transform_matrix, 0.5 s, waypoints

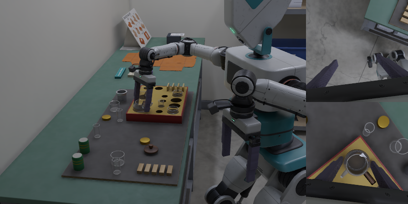R 443 -393 64, 17 4 -98, 26 -97 0, 91. L 366 369 189, 0 0 -100, 0 -100 0, 128. Base. Camera 863 1138 802, -27 -87 -41, -95 31 -3
right matrix: 0.951 0.260 0.170 0.443 0.256 -0.966 0.045 -0.393 0.176 0.001 -0.984 0.064; gripper: 0.091
left matrix: 1.000 0.000 -0.001 0.366 0.000 -1.000 -0.001 0.369 -0.001 0.001 -1.000 0.189; gripper: 0.128
base: 0.000 0.000 0.000

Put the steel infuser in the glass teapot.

right matrix: 0.952 0.259 0.163 0.446 0.255 -0.966 0.044 -0.403 0.168 0.000 -0.986 0.121
left matrix: 1.000 0.000 -0.001 0.366 0.000 -1.000 -0.001 0.368 -0.001 0.001 -1.000 0.189
